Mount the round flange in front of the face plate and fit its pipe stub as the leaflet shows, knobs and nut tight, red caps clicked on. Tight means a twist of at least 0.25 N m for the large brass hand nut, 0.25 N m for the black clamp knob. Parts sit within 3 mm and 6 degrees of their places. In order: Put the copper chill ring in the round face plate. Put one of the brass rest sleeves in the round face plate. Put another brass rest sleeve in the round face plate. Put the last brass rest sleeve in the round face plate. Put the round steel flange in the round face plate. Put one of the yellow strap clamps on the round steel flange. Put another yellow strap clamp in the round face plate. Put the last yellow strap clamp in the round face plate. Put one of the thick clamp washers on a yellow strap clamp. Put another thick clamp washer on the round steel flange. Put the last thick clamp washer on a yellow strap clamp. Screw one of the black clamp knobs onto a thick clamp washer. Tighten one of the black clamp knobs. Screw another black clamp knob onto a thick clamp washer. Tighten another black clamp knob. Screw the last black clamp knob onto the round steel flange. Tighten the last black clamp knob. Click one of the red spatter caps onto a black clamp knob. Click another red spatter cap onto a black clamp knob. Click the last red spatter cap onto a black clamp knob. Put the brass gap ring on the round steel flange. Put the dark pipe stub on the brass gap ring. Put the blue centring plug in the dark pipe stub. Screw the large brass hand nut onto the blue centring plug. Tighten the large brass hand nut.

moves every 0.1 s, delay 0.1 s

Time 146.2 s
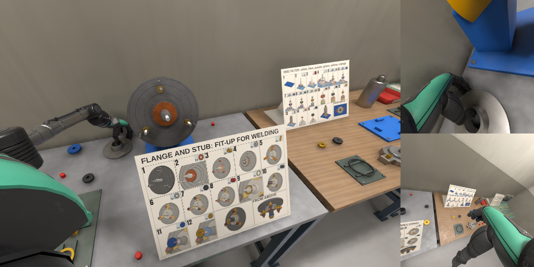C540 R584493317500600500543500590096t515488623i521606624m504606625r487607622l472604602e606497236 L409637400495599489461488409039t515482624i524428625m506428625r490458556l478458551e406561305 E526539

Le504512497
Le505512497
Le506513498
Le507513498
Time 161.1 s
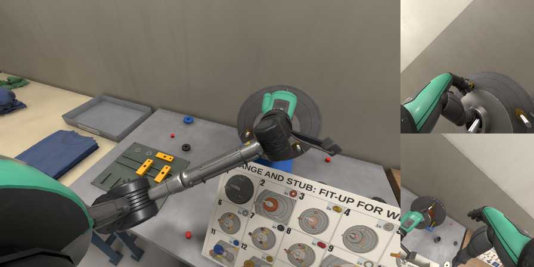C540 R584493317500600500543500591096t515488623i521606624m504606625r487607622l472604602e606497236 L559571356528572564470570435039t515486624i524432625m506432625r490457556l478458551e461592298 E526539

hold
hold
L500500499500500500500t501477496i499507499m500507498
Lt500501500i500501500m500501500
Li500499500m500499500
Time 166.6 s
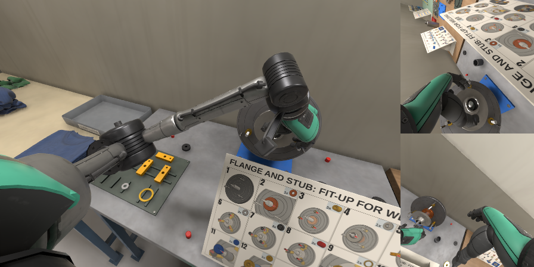C540 R584492317500600500543500591096t515488623i521606624m504606625r487607622l472604602e606497236 L552574335495575566412466532070t515496624i523411625m506411625r490459566l479461560e460565320 E526539

L498503501503513514500
L499503502503513513500
L499504502503513513500
L499504502503513514500
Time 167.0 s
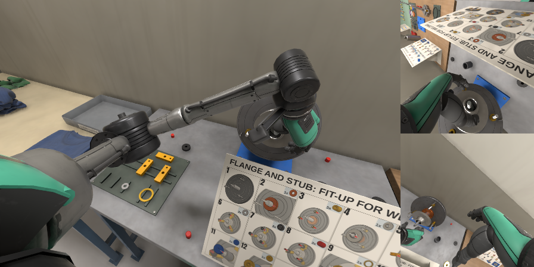C540 R584492317500600500543500591096t515488623i521606624m504606625r487607622l472604602e606497236 L551575336493571570425450544070t515496624i523411625m506411625r490459566l479461560e463562321 E526539

L499504503503513514500
L500504505503513513500
L501505506502512513500
L503505510502509510500
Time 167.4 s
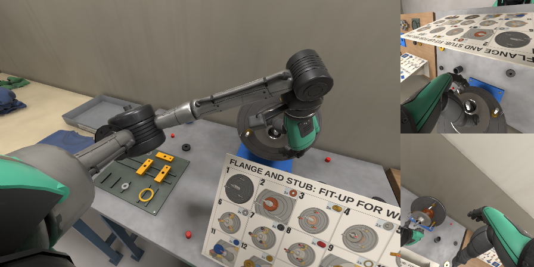C540 R584492317500600500543500591096t515488623i521606624m504606625r487607622l472604602e606497237 L551577338494566575446435553070t515496624i523411625m506411625r490459566l479461560e466558322 E526539

L505507513501505506500
L506506513501502502500
L504505511
L502503507
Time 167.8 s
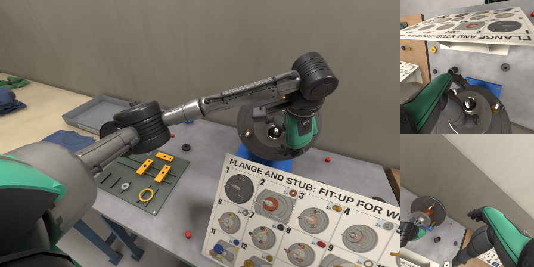C540 R584492317500600500543500591096t515488623i521606624m504606625r487607622l472604602e606497236 L553580343493564576455430556070t515496624i523411625m506411625r490459566l479461560e470556321 E526539

hold
L501500500
hold
L500500500
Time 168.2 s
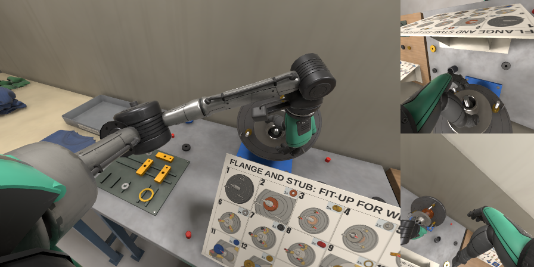C540 R584492317500600500543500591096t515488623i521606624m504606625r487607622l472604602e606497237 L553580344493564576455430555070t515496624i523411625m506411625r490459566l479461560e470556321 E526539

hold
hold
L502500504504502497500t500493500i500506500m500506500
L504501508509503495500t500488500i500511500m500511500
L504504508512503494500t500487500i500512500m500512500
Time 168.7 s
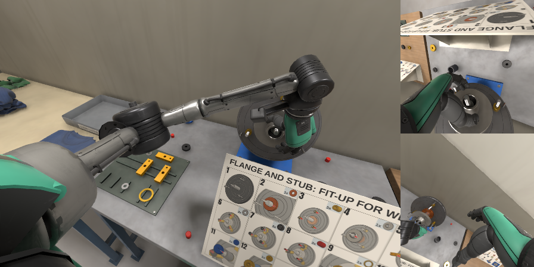C540 R584492317500600500543500591096t515488623i521606624m504606625r487607622l472604602e606497236 L554580345496562579454429554063t515492624i523415625m506414625r490459566l479461560e469556321 E526539

L502506505511502494500t500499500i500503500m500504500
L501505504507501495500t500495500i500502500m500502500r500500499l500500499
L501503503t501488498i500505499m500505499r500500497l500500498
L501501502t501478496i499510499m500509498l501500497
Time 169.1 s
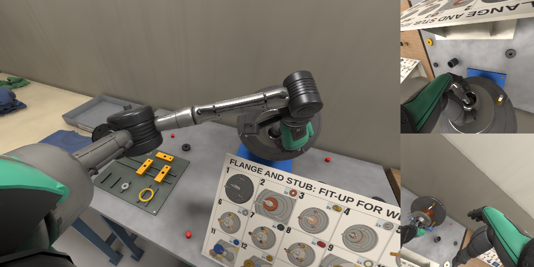C540 R584492317500600500543500591096t515488623i521606624m504606625r487607622l472604602e606497237 L555582348502551586450426545047t515483624i524423625m506421625r490459565l479461559e465558322 E526539

Lm500510498r500500497
Lt501477495i499511498m499512497r500500497l501499497
hold
Li499511498r500500497l500500498
Ll500500498
Lr500499497l500500498
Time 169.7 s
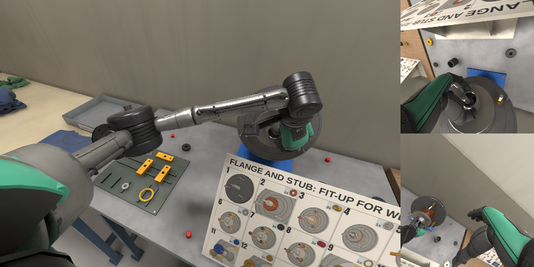C540 R584492317500600500543500591096t515488623i521606624m504606625r487607622l472604602e606497237 L555582348502551586450426545044t515483624i524424625m506423625r490460560l479461554e465558322 E526539

L501500502498500501500
L501498502493499504500r500499498l500499498
L502495503489498506500
L503494503487498507500
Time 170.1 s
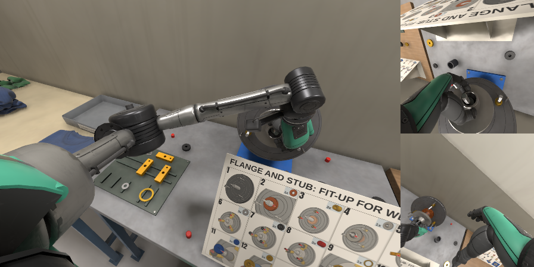C540 R584492317500600500543500591096t515488623i521606624m504606625r487607622l472604602e606497237 L555581348498558581453428551043t516482624i524425625m506422625r490459557l479460552e469557322 E526539

L503494503488498506500m501512497r499499499l500499499
L503497505492499504500i499507499m501514497
L504500506496500502500
L504502507500500500500t498480496r500499499
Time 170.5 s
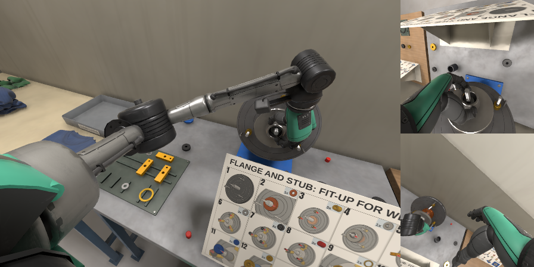C540 R584492317500600500543500590096t515488623i521606624m504606625r487607622l472604602e606497237 L556580349493567574457431558041t518480624i524427625m507421625r490458556l478459551e474554321 E526539

L504504508502500499500
L504505509502500498500
Lt496480495
L503505509501500499500t499479495i498508499m499512497
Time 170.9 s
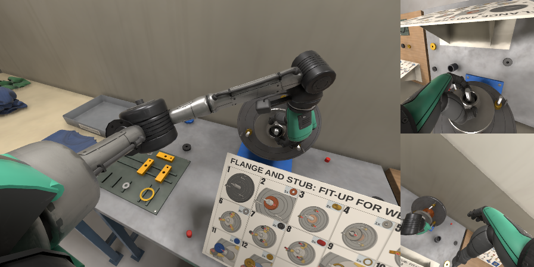C540 R584492316500600500543500591096t515488623i521606624m504606625r487607622l472604602e607497238 L557581350494566575456431557041t518480624i525427625m507422625r490457556l478459551e474554322 E526539

hold
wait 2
Lt499489498i499504499m500506498
Lt500501500i500501500m500501500
Li500499500m500499500
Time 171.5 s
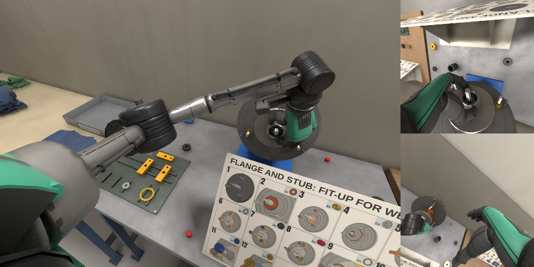C540 R584492317500600500543500591096t515488623i521606624m504606625r487607622l472604602e607497238 L557581350494565575456430557043t520482624i525427624m507421625r490457556l478459551e474554322 E526539

L503505509t499501500i499498500m500498500
Lt499501500i499496501m500498500
Lt499501500i499495501m500497500
Lt498508500i499487501m500492500r500501504l500501503
Lt496514500i498480501m500490500r500501503
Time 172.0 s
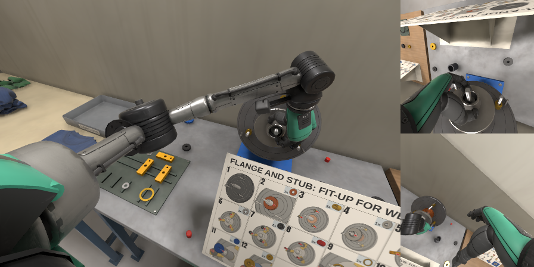C540 R584492316500600500543500591096t515488623i521606624m504606625r487607622l472604602e606497238 L557581350494566575456431557048t519485624i526426624m507418625r490457556l478459551e474554322 E526539

Lt497511500i497478501m499494500r500502506l501502506
Lt497507500i498493500r500501504l501501504
Lt498501500i499502500l500500502
Lt499499500i500505500m500501500r500500502l500500502
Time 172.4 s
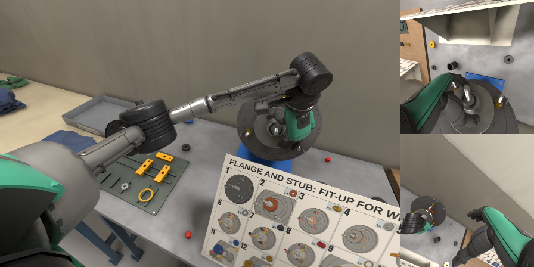C540 R584493317499600500543501590096t515488623i521606624m504606625r487607622l472604602e606497236 L557582351494565575456431557074t516497624i523406625m506410625r490459562l479461557e473554320 E526539

L498498497r500500502
L497497495r500500502l501501502
L497497494r500500502l501500502
L498497495
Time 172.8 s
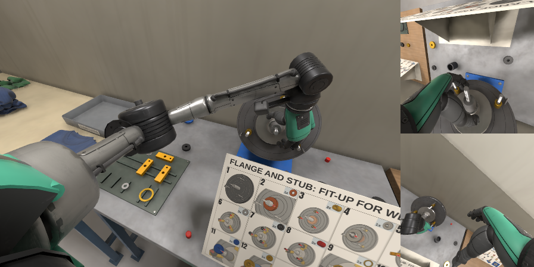C540 R584492317500600500543500591096t515488623i521606624m504606625r487607622l472604602e606497237 L556581350494565576456430556071t515496624i524410625m506411625r490459564l479461559e472555321 E526539

L498498496501500500500
L498498497
L498499498
hold
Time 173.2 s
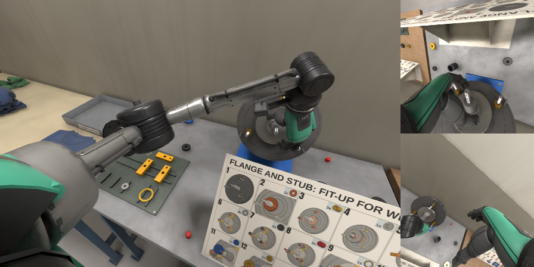C540 R584492317500600500543500591096t515488623i521606624m504606625r487607622l472604602e606497237 L556580348494564576456430556071t515496624i524410625m506411625r490459566l479461560e472555321 E526539

hold
hold
Lt500497500i500503500m500501500
Lt500491500i500505500m500504499r500500499l500500498
L497496492t500496500i500503500m500502500r500501500l500500499
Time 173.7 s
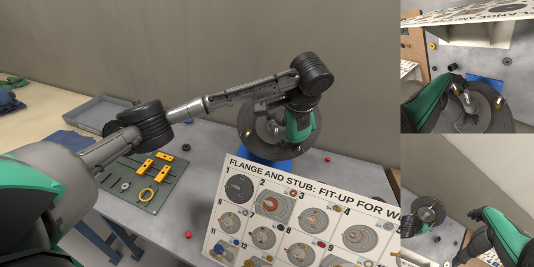C540 R584492317500600500543500591096t515488623i521606624m504606625r487607622l472604602e606497236 L555580348494564576456430556065t515493624i524413625m506412625r490459565l479461559e472555321 E526539

L491489480t500501500i500500501l500500501
L482487473498498499500i500499500r500500501l500500501
L474491474494496497500i500499500
L465500485491493495500e467510503
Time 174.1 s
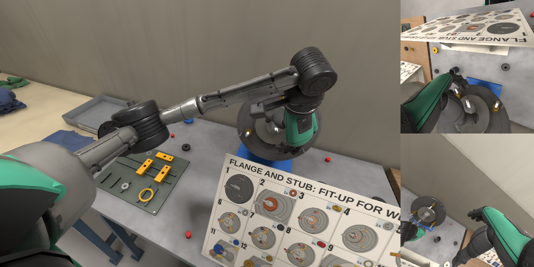C540 R584492317499600500543500591096t515488623i521606624m504606625r487607622l472604602e606497237 L550577340494566575454432556065t515493624i524413625m506413625r490460566l479461560e469555322 E526539

L457511499488491494500
L452519509486489493500
L450523514486489493500
L451523515487490493500
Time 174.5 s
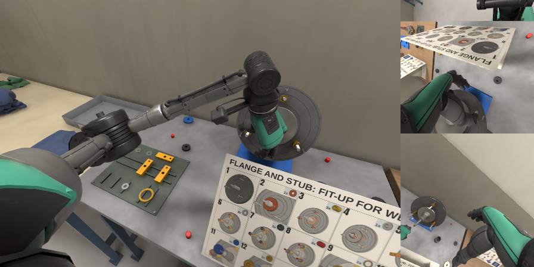C540 R584493317500600500543500591096t515488623i521606624m504606625r487607622l472604602e606498236 L530584340492580560438449560066t515493624i524413625m506413625r490460566l479461560e446563321 E526539

L452524515488491493500
L452524515488490493500
L452524515488490493500
L452524515488491493500
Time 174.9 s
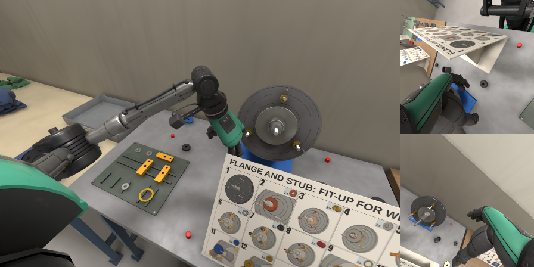C540 R584493317499600500543500591096t515488623i521606624m504606625r487607622l472604602e606497237 L510594346494590544426467558066t515493624i524413625m506413625r490460566l479461560e423567313 E526539

L452525515488491494500
L452526515488491494500
L453526514488491494500
L453526513488491495500
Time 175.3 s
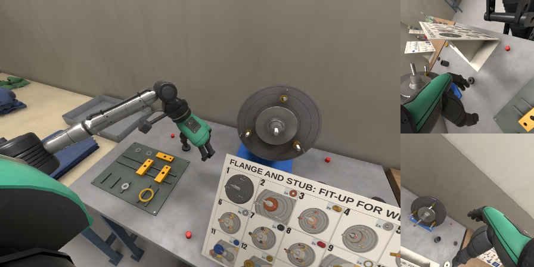C540 R584493317500600500543500591096t515488623i521606624m504606625r487607622l472604602e606497236 L490605352499596527416484552066t515493624i524413625m506413625r490460566l479461560e407564304 E526539

L453527511488492496500
L454529508488493497500
L457531503489494499500
L463529499490495500500
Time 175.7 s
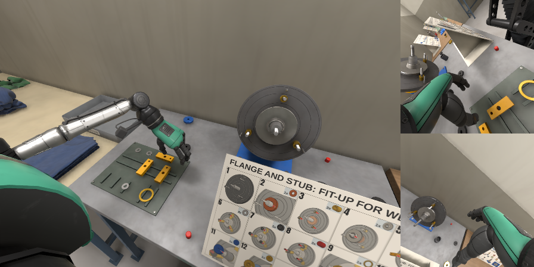C540 R584493317500600500543500591096t515488623i521606624m504606625r487607622l472604602e606497236 L471617354502599510411497545066t515493624i524413625m506413625r490460566l479461560e400562298 E526539

L472525497492496501500
L482519497494498502500
L490514498
L496509499499500501500
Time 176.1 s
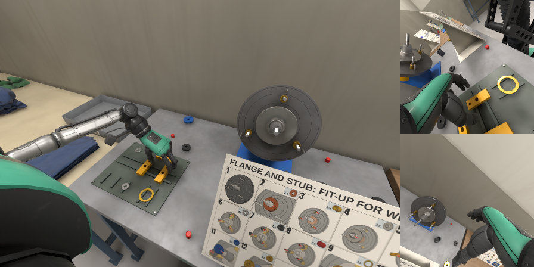C540 R584493317500600500543500591096t515488623i521606624m504606625r487607622l472604602e606497236 L462625353500600502409500542066t515493624i524413625m506413625r490460566l479461560e399562297 E526539

hold
L500501500
hold
L500500500
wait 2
L502505496499500499500t500494500i500506500m500506500
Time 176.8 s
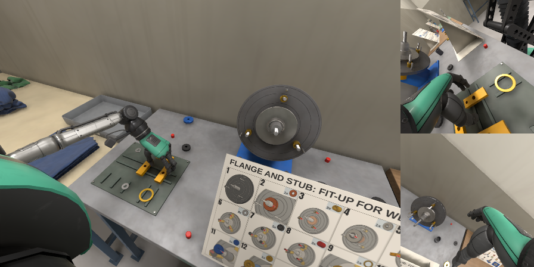C540 R584493317500600500543500591096t515488623i521606624m504606625r487607622l472604602e606497236 L462627353500600501409499541066t515493624i524413625m506413625r490460566l479461560e399563296 E526539

L504511493499501499500t500488500i500511500m500511500
L504516494t500488500i500512500m500512500
L502517498t500491499i500504499m500504499r500500499l500500499
L500513499t500501500i500501500m500501500r500500501l501500500
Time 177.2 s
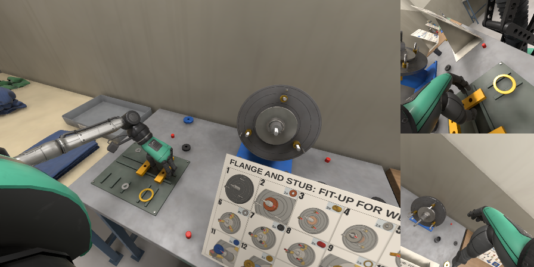C540 R584493317500600500543500591096t515488623i521606624m504606625r487607622l472604602e606497237 L463633351501600500409500542041t515481624i524424625m506425625r490460566l478461559e400566296 E526539

L500506500t500501500i500501500m500501500r500500501
Lt501486497i499509499m500509498r500500498l500500499
L499501500t502472493i499515497m500514496r500500497l500500497
L499501500t502472492i499516497m500514496r500500497
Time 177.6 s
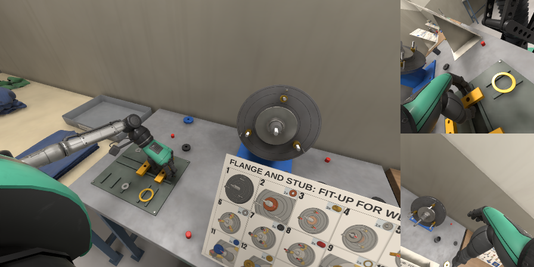C540 R584493317500600500543500591096t515488623i521606624m504606625r487607622l472604602e606497237 L463635351501600500409501542029t516473623i523429624m506430624r490460565l479461559e400567296 E526539

Lt499512502i501494501m500494502r500500502l500500502
Lt499505502i500498501m500498502l500500502
Lt501490498i499505499m500505499r500499500l500499500
Lt503474492i499512497m500513496r500500497l501500497
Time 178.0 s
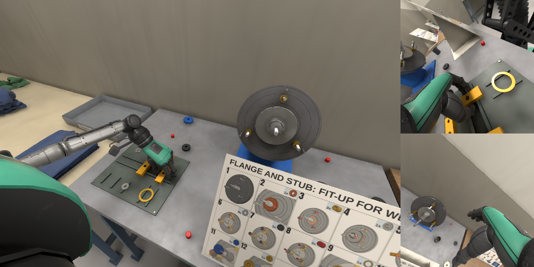C540 R584493317500600500543500591096t515488623i521606624m504606625r487607622l472604602e606497236 L463635351501600500409500542025t515471623i523431625m506431625r490460565l479461559e400567296 E526539

Lt503471489i499515496m499515495r500500497l501500497
Lt502481494i499510498m499510497r500500497l501500498
Lt501483494i499510498r500500497l500500498
Lt501481494i499510498r500500497l500500498
